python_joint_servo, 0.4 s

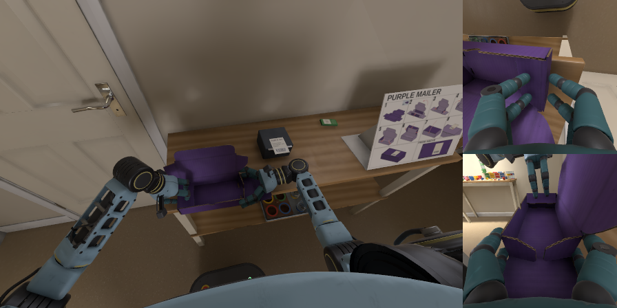R joints 2 11 2 80 87 -92 -8, 405 -105 829, 0 97 -24, 100 0 -1, 112, tips 19 -62 132, 19 68 129, -19 60 131, -19 -61 132. L joints 14 30 -34 117 40 -93 -45, 411 109 856, 15 -26 -95, 3 97 -26, 27, tips 18 21 131, 19 -22 131, -19 -21 131, -19 21 131. Torso joints 732. Base. Head -12 53. Camera 125 -15 1424, 59 -12 -80, -20 -98 0
right.servo_j([0.033, 0.196, 0.040, 1.389, 1.513, -1.607, -0.146])
right.gripper.move(0.112)
right.move_thumb(0.019, -0.062, 0.132)
right.move_index(0.019, 0.068, 0.129)
right.move_middle(-0.019, 0.060, 0.131)
right.move_ring(-0.019, -0.061, 0.132)
left.servo_j([0.248, 0.522, -0.586, 2.049, 0.691, -1.616, -0.794])
left.gripper.move(0.027)
left.move_thumb(0.018, 0.021, 0.131)
left.move_index(0.019, -0.022, 0.131)
left.move_middle(-0.019, -0.021, 0.131)
left.move_ring(-0.019, 0.021, 0.131)
torso.move(0.732)
base.move(0.000, 0.000, 0.000)
head.move(-0.201, 0.921)

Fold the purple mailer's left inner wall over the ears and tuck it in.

right.servo_j([0.033, 0.196, 0.040, 1.390, 1.511, -1.605, -0.144])
right.move_thumb(0.019, -0.062, 0.133)
right.move_index(0.019, 0.071, 0.128)
right.move_middle(-0.019, 0.053, 0.134)
right.move_ring(-0.019, -0.055, 0.133)
left.servo_j([0.306, 0.485, -0.673, 1.986, 0.614, -1.681, -0.775])
left.gripper.move(0.024)
left.move_thumb(0.018, 0.020, 0.131)
left.move_index(0.019, -0.019, 0.130)
left.move_middle(-0.019, -0.021, 0.130)
left.move_ring(-0.019, 0.021, 0.130)
